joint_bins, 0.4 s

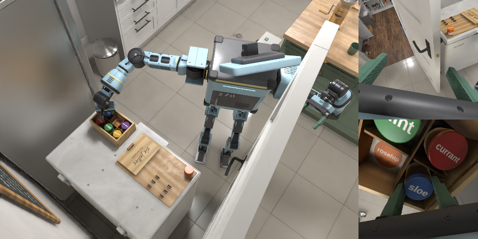R joints 101 98 -109 73 -89 77 -42, 223 -750 923, -13 -4 -99, 29 -96 0, 49. L joints 22 62 59 141 -65 95 -15, 268 338 1285, 67 -55 -50, -74 -54 -39, 110. Torso joints 496. Base. Camera 1090 -185 2589, -48 -6 -88, -17 98 2

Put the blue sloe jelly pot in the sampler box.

128 128 127 128 128 126 128 149 128 128 128 128 128 128 128 255 128 128 128 128
